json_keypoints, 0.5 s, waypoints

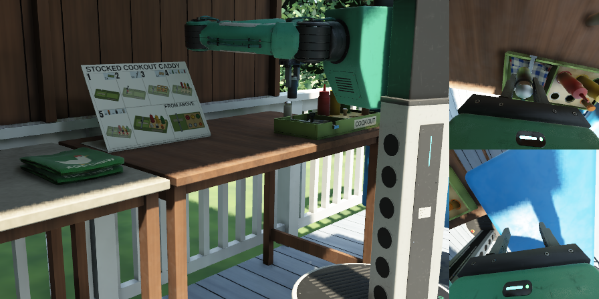R 365 -491 1030, 0 -1 -100, 18 -98 1, 63. L 390 129 982, 0 1 -100, 38 -93 -1, 35. Base. Camera -1265 1086 1142, 90 -37 -21, -38 -92 0
{"right": {"points": [365.0, -490.5, 1149.7, 357.6, -450.5, 1029.4, 372.3, -532.4, 1030.1]}, "left": {"points": [389.7, 128.1, 1101.9, 400.0, 103.6, 981.7, 379.2, 154.6, 982.1]}, "base": [0.0, 0.0, 0.000]}

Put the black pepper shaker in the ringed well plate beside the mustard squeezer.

{"right": {"points": [365.3, -491.2, 1149.3, 357.8, -451.1, 1029.0, 372.5, -533.1, 1029.6]}, "left": {"points": [353.0, 1.3, 1091.9, 361.8, -20.9, 971.8, 343.2, 24.7, 972.1]}}
